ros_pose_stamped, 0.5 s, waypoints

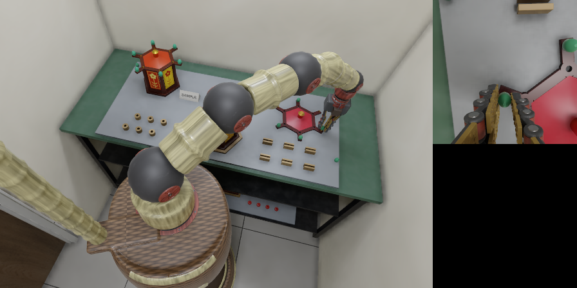R 360 -713 60, 0 1 -100, 41 91 1, 16. Base. Camera -259 -82 1039, 52 -11 -84, -19 -98 2
pose: {position: {x: 0.3604, y: -0.7126, z: 0.0599}, orientation: {x: 0.207, y: 0.978, z: 0.003, w: 0.000}}
gripper: {position: 0.0155}
base: {forward: 0.0000, left: 0.0000, turn_left: 0.000}

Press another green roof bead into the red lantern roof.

pose: {position: {x: 0.3601, y: -0.7127, z: 0.0467}, orientation: {x: 0.207, y: 0.978, z: 0.002, w: 0.001}}
gripper: {position: 0.0000}
